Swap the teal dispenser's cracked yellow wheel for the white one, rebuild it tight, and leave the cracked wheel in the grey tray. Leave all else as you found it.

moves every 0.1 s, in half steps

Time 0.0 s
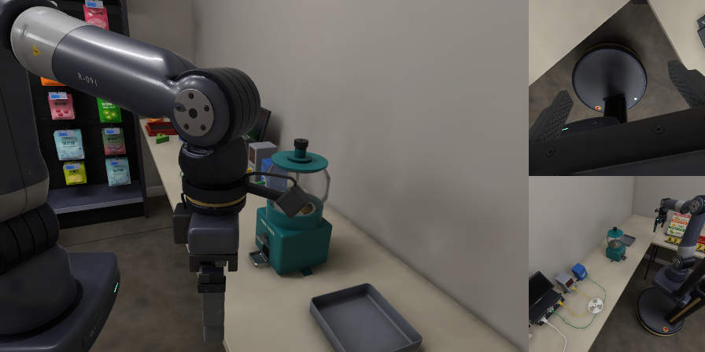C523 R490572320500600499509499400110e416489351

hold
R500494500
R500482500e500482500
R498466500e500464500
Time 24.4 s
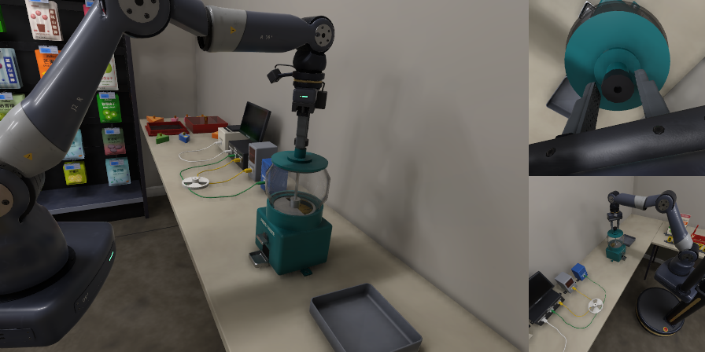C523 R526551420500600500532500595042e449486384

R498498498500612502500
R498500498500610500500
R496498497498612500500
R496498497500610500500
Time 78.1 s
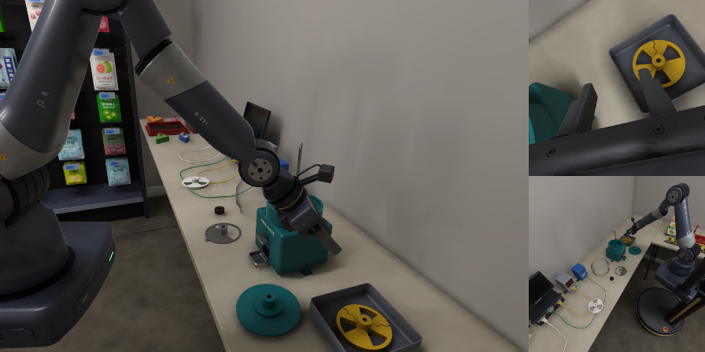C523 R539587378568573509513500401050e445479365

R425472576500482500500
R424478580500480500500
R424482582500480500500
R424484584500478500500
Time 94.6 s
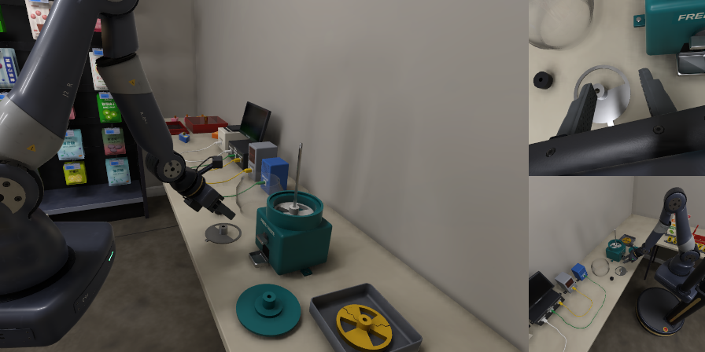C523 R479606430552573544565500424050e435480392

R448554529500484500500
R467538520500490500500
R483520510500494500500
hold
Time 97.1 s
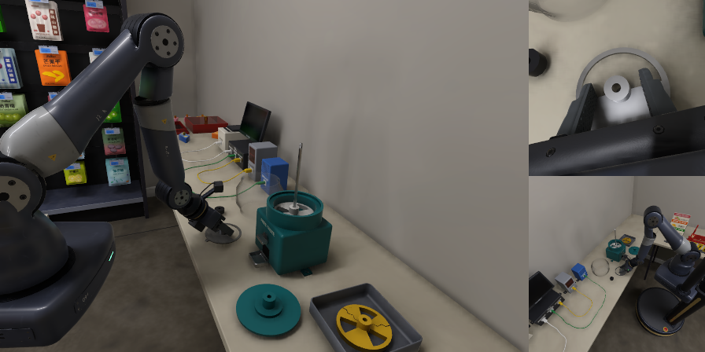C523 R479626443548573548571500430050e446499410

hold
hold
hold
hold
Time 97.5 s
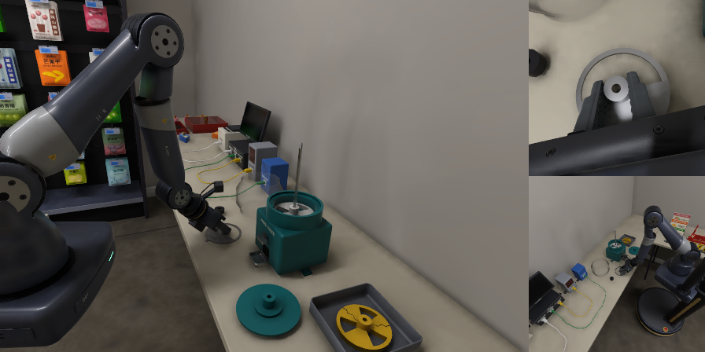C523 R479626443548573548571500430025e446499410

hold
hold
R498498498500500500490
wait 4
R500478498
R500454498
R500426498
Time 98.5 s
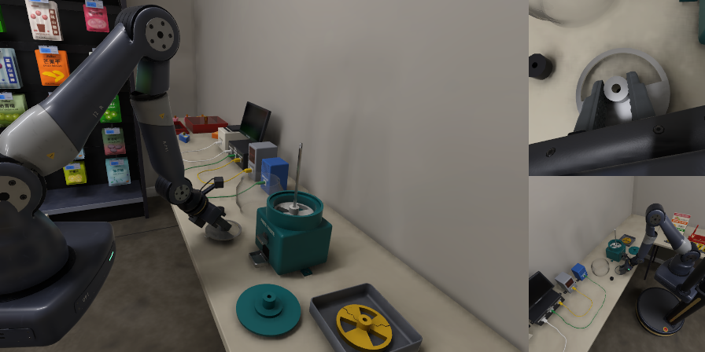C523 R479622443548573548571500430025e444495407

R503404496502502500500
R507394493
R511392491500502500500
R517392490500504500500
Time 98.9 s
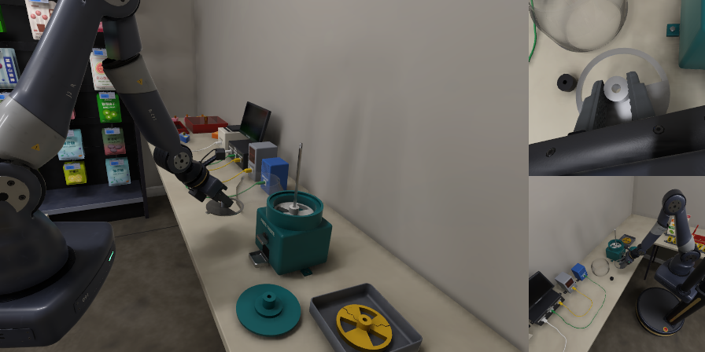C523 R481600442548573548570500429025e430478392

R521392491500506500500
R528392486500508500500
R535394483500508500500
R541400479500510500500
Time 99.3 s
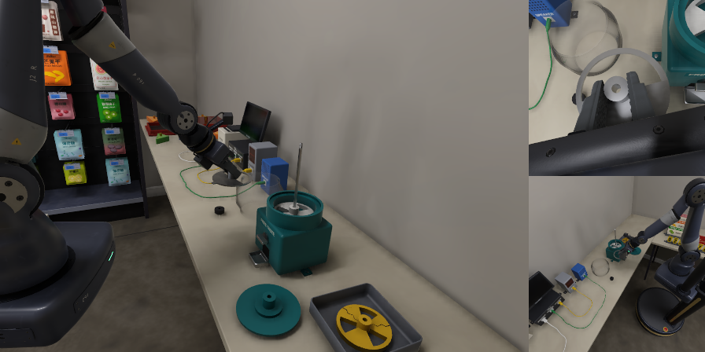C523 R486577439551573545567500425025e416469377

R549402479502512500500
R556406475500512500500
R563410470500512500500
R569416467500514498500
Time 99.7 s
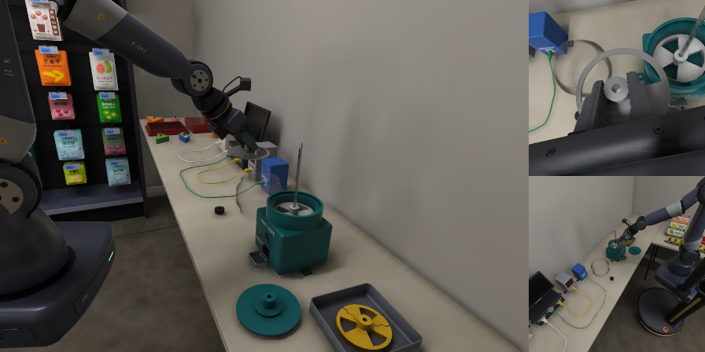C523 R498557434554574541560500420025e410466369

R575424466500516498500
R584436463500518500500
R588448460500518500500
R586470460500516498500
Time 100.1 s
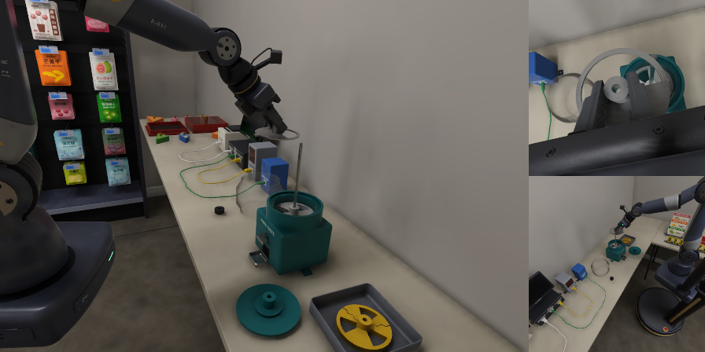C523 R516542426559574533549500413025e413467368

R576492464500514498500
R550514477
R524524489500504500500
R507516495
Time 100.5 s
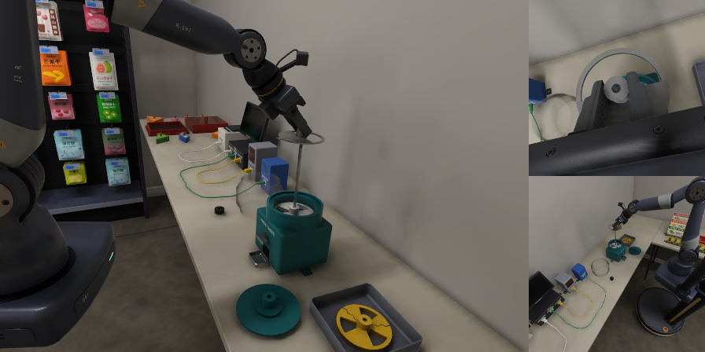C523 R528544421561573529543500410025e421469371

R499506496
R496500497
hold
hold
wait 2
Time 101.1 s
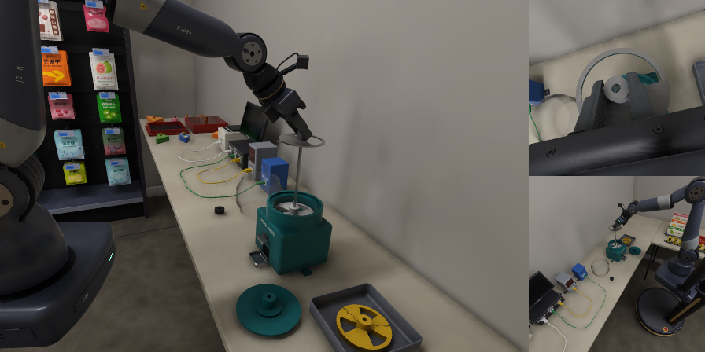C523 R528545421561573529543500410025e421469371

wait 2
R496500497
R496504497
R498508498
R500508498
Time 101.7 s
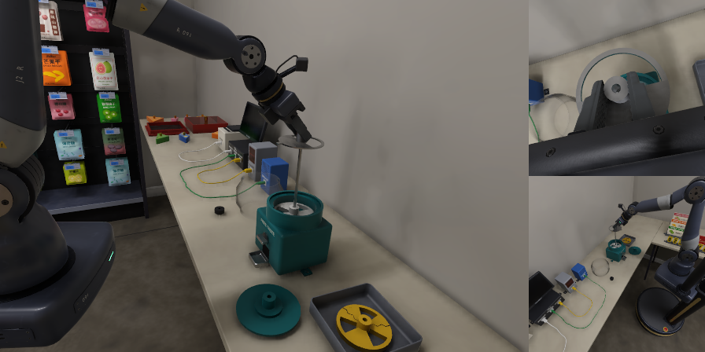C523 R528547421561573529543500410025e422469371

R498508498
R498508498
R498508498
R498508498
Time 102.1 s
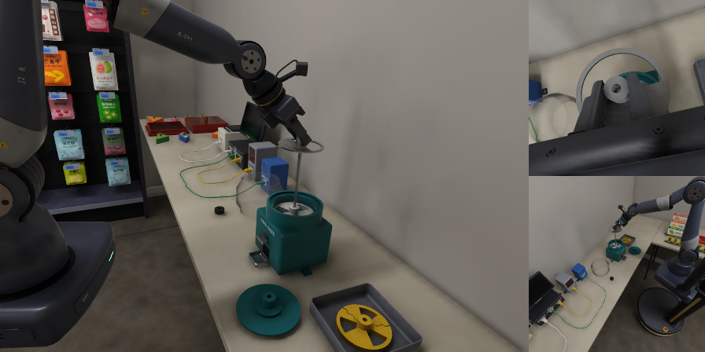C523 R528549421561573529543500410025e422469371

R498508498
R498508498
R498508498
R498510498
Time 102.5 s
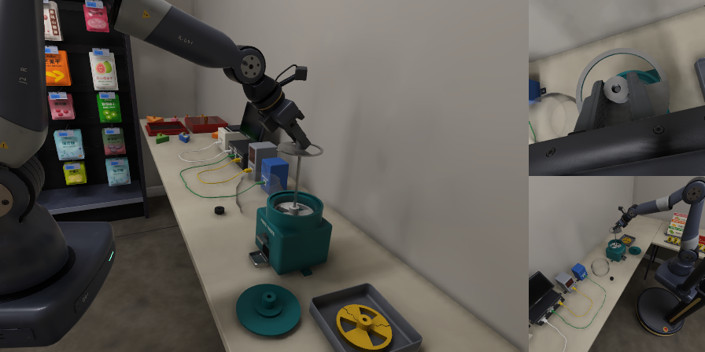C523 R528551421561573529543500410025e423470372

R498506498
hold
hold
R498518498
R498542498
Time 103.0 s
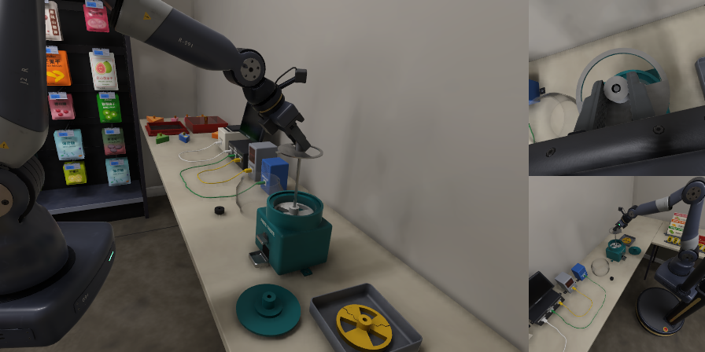C523 R528553421561573529543500410025e424470372

R498564498
R498574498
R498584500
R498584500
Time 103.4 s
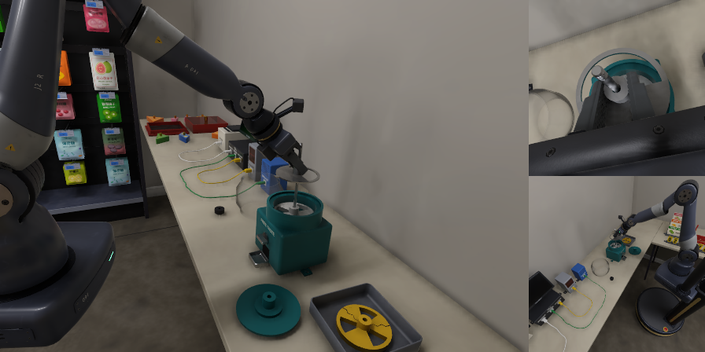C523 R528569421561573529543500410025e432474376

R498582498
R498578498
R498556498
R498536498
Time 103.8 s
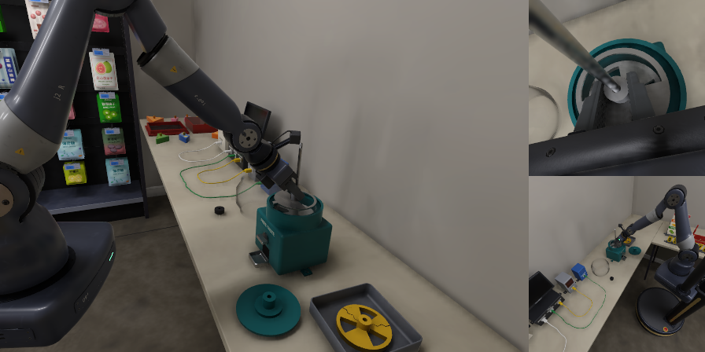C523 R528586421561573529543500410025e441479380

R498524498
R498518498
R498510498
hold
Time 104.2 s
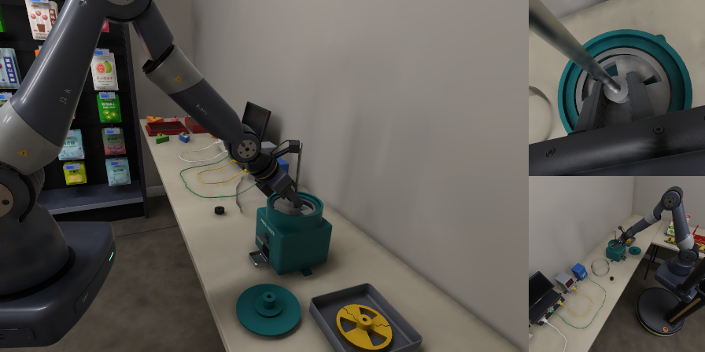C523 R528590421562573529543500410025e443481381

R496500497500500500500
hold
R498500498500500500525
hold
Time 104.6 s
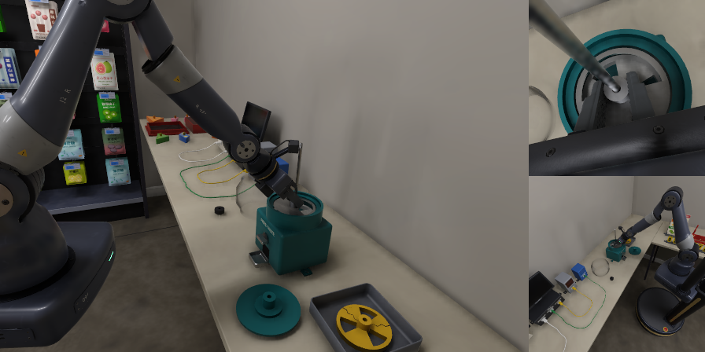C523 R528590421562573529543500410027e443481381

hold
hold
hold
hold
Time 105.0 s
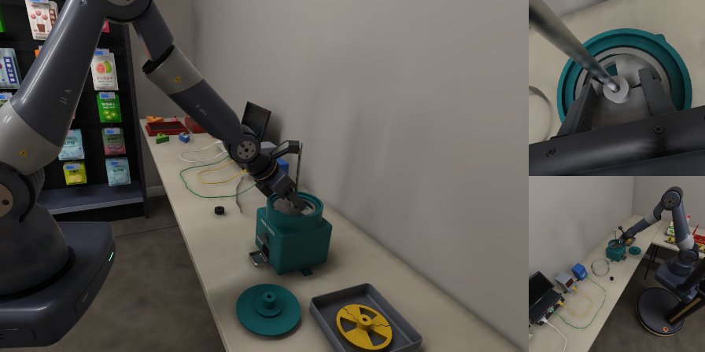C523 R528590421562573529543500410050e444481381

R496494497
R487484494
R473472488
R460464486500500502500
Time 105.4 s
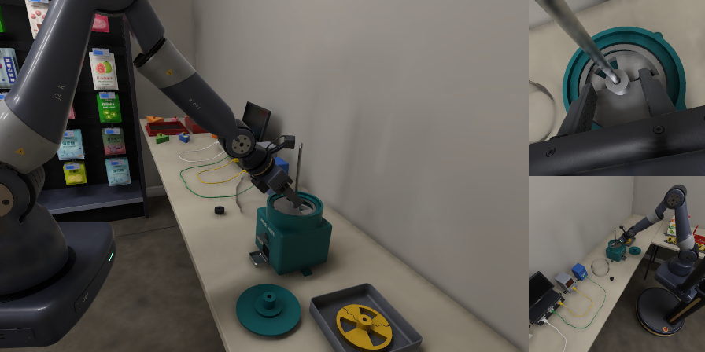C523 R524586420562573530543500410050e440479380

R447464489497498506500
R436474499492494515500
R431488515489490523500
R437498534486486526500
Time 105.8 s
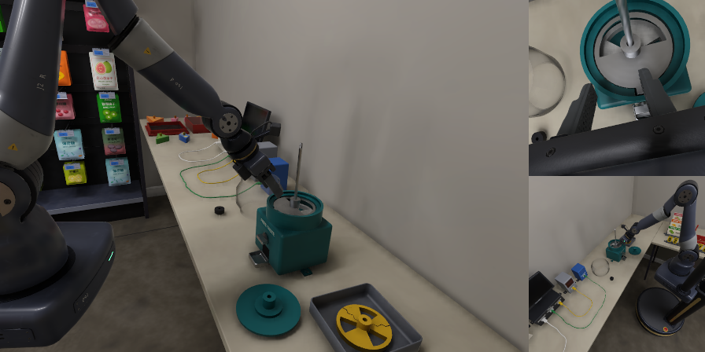C523 R511582421550582528548500412050e430473377

R445504549484484526500
R456510556484484526500
R469512562482484528500
R483512566482486528500
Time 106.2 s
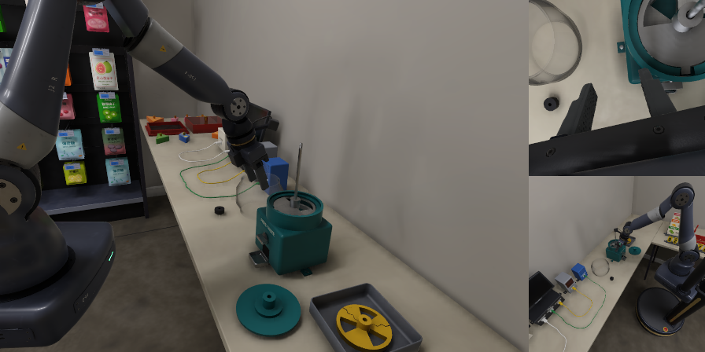C523 R502584435530593520558499419050e431475383

R491514567482486528500
R499514568480488528500
R507514568480490526500
R515512565481490524500
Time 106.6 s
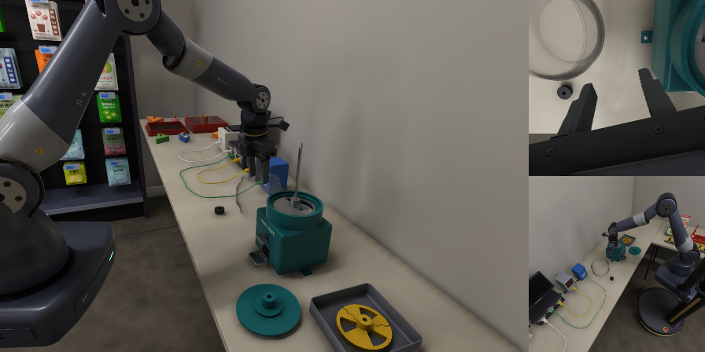C523 R503587450509599507565500424050e440485396

R518510559483492522500
R518510547488496514500
R516508532495498505500
R508502515
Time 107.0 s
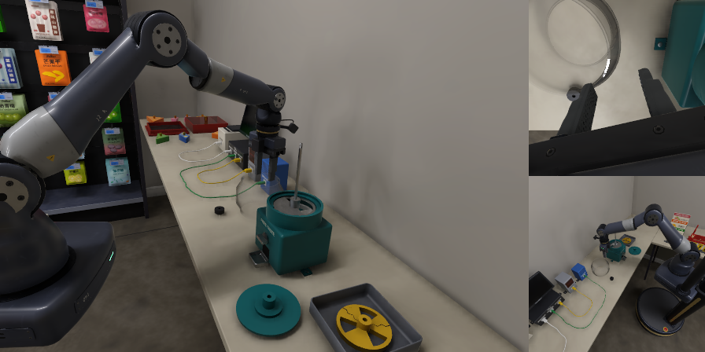C523 R507590459500600500567500426050e448498406

hold
hold
hold
hold
R507504507500500500476
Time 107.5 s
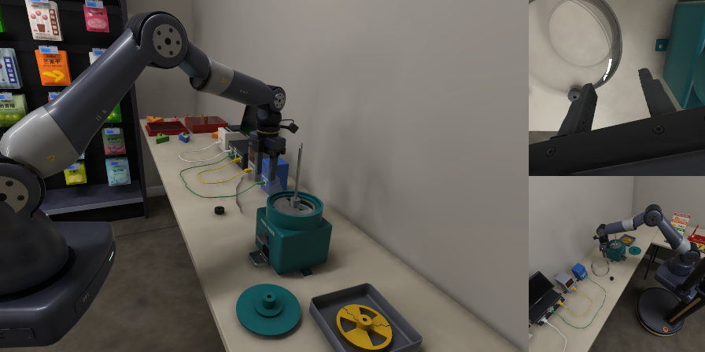C523 R507590460500600500567500426050e449499407

R518512517
R529522526
R534528529
R525534522
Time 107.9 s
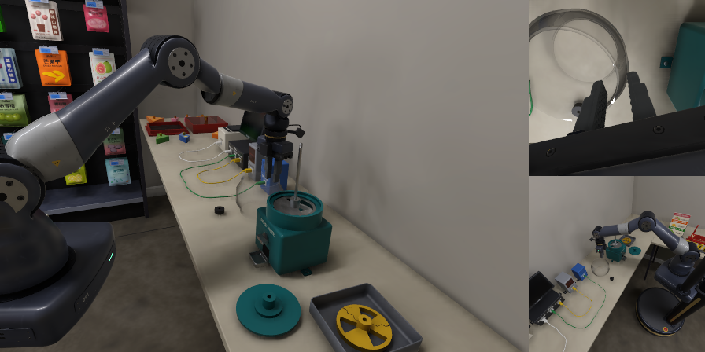C523 R514595466500600500567500426026e453508411

R512536512
R503532505
R500526500
R500512498
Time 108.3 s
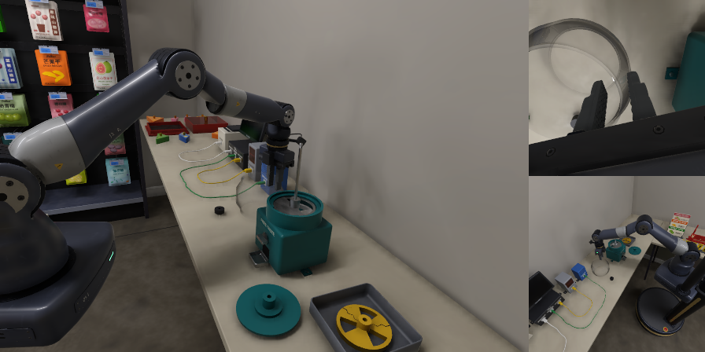C523 R515602467500600500567500426026e456514413

R498502498
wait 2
R498498498500498500493
hold
R498498498500500500493
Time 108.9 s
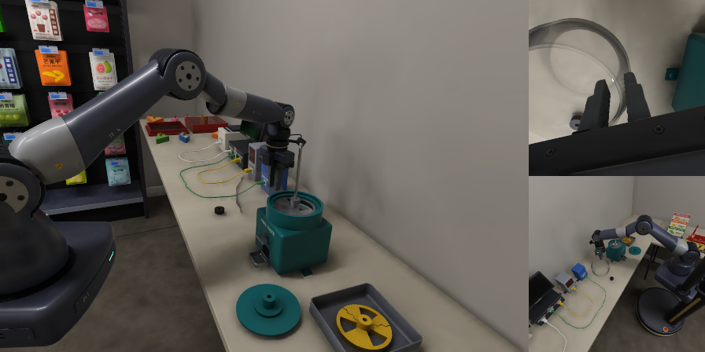C523 R515602467500600500568500426019e456514414

R498498498500502500493
R498498498500500500493
R498498498500500500496
R498498498500500500497
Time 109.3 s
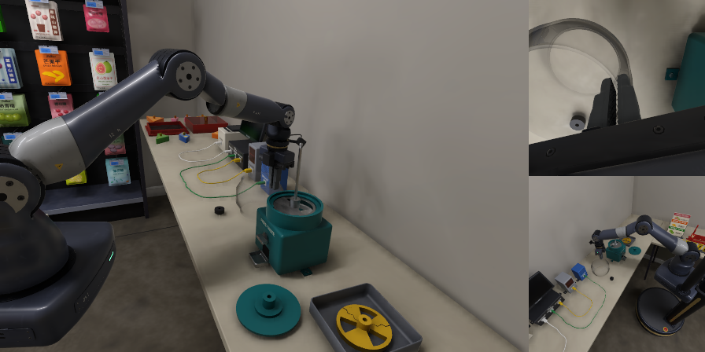C523 R515602467500600500567500426006e456514414

hold
R498498498502500500497
hold
hold
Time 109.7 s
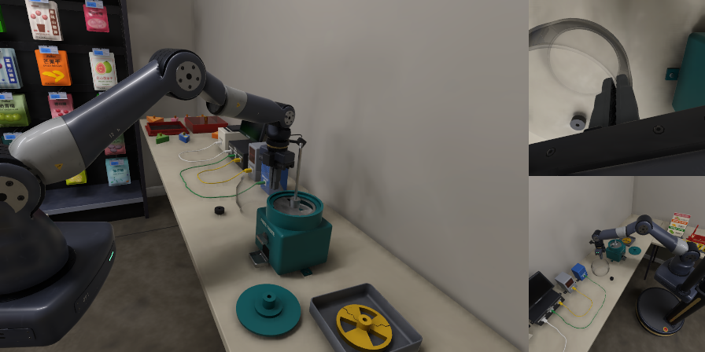C523 R515602467500600500567500426003e456514413

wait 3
R498478498
R499454496
R499426490500502498500
R502406484
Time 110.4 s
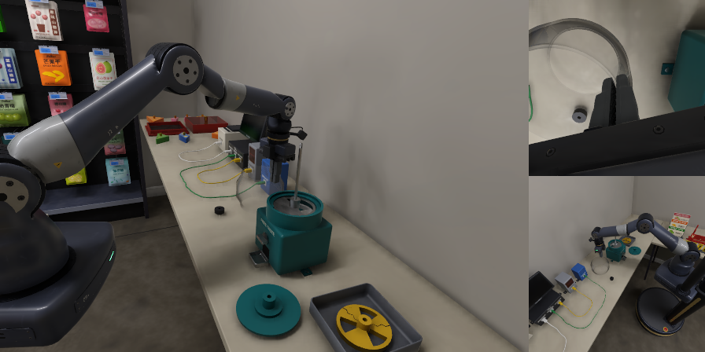C523 R515594466500600500567500426003e455510412

R505394478500504500500
R506394473500504500500
R507396467500504500500
R507396465500506500500
